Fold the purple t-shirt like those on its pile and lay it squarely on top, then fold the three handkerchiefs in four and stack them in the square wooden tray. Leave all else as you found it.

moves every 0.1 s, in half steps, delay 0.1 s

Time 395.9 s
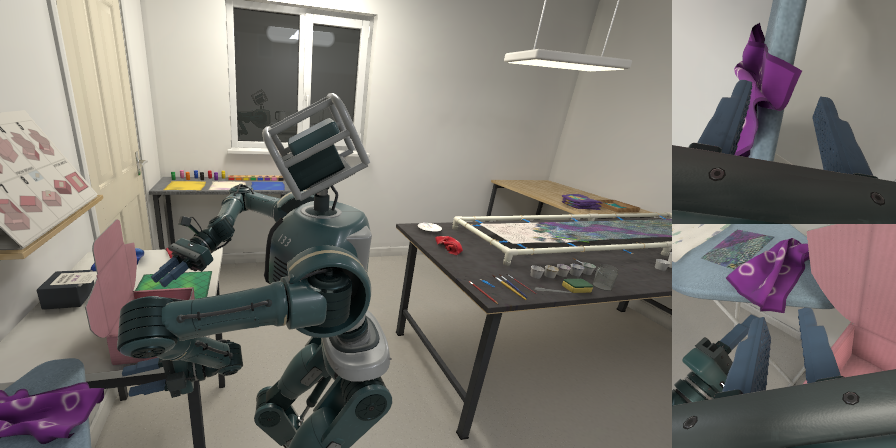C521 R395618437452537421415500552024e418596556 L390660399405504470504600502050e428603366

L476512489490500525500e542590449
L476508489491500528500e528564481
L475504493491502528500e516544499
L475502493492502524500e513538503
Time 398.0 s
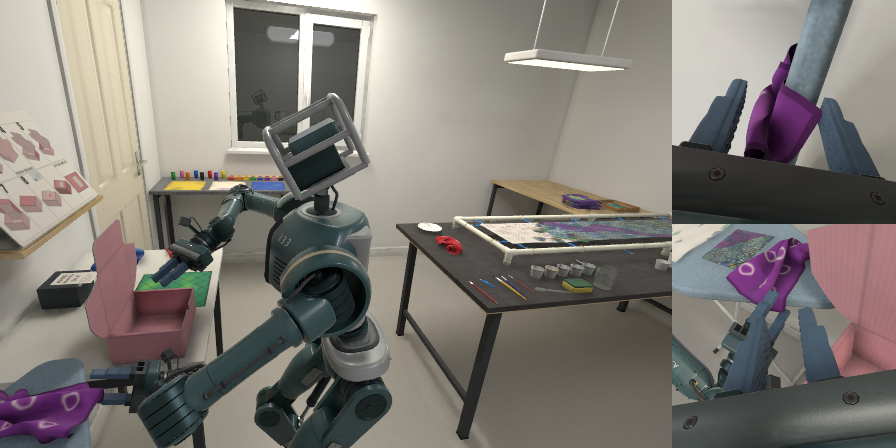C521 R395618437452537421415500552024e418596556 L375657394408476470477597493056e442625352

L510494503499500502493e509510495
L509496505e511512496
L508500503500500500493e511512496
L506500502e511512496
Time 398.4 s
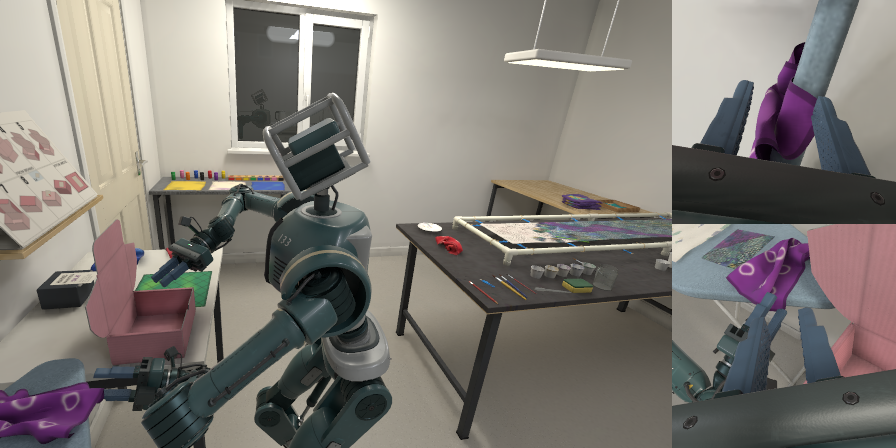C521 R395618437452537421415500552024e418596556 L377656395408476470477597493047e444626351

L504500501500500500491e511512496
L504502501e510512497
L503502502499500502490e510512497
L502502501e510512497
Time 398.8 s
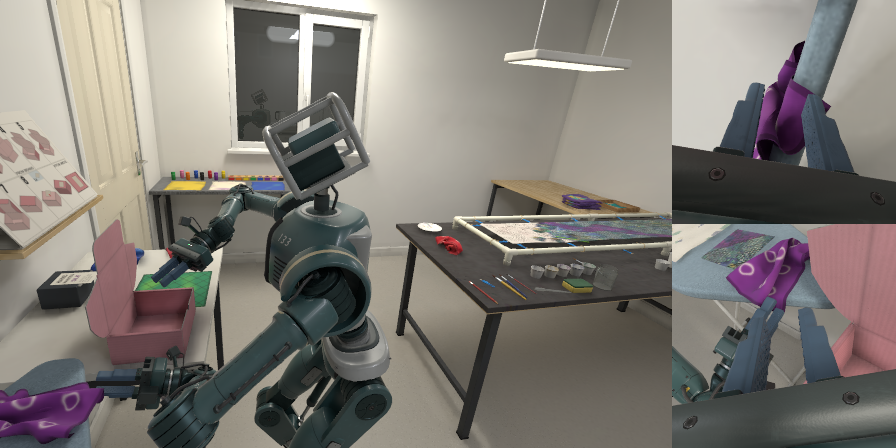C521 R395619437452537421415500552024e418596556 L378656395408476470477597493027e447630350

L501502498500500500490e510512497
L500504500
L500506500500500500494
L499506502
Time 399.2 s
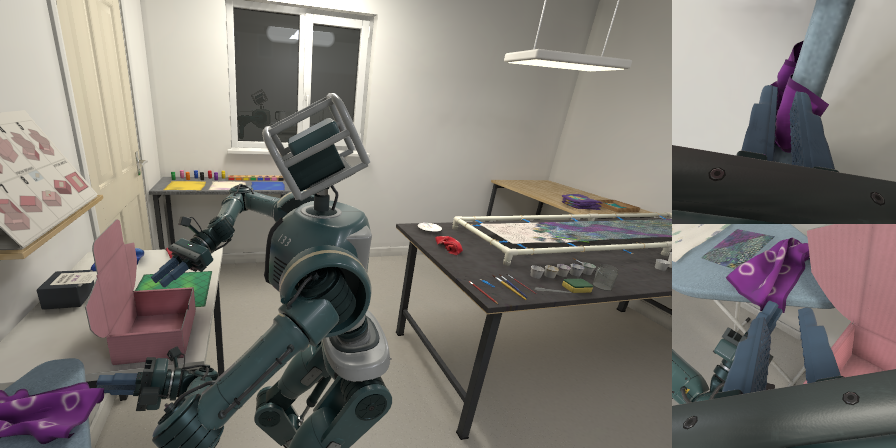C521 R395618437452537421415500552024e418596556 L378657395408476470477597493008e448631350

L500506500
hold
hold
L500500500500500500495
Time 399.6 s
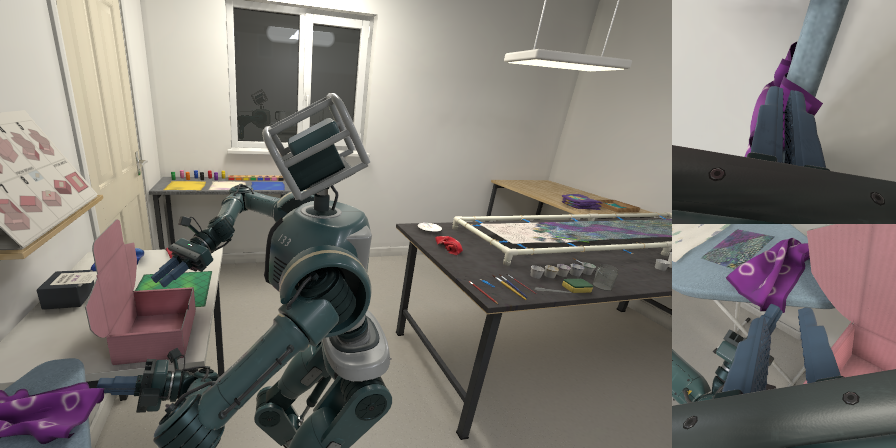C521 R395618437452537421415500552024e418596556 L378658395408476470477597493004e448632350

hold
hold
hold
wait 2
L504506501499500504511
